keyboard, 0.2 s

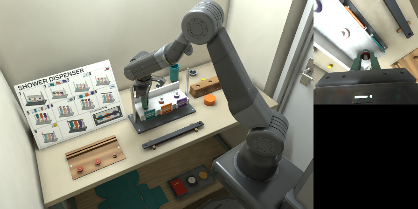R -78 796 889, 0 100 0, -20 0 -98, 25. Base. Camera 907, -2 67 74, 100 3 0

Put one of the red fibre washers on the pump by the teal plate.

> z13
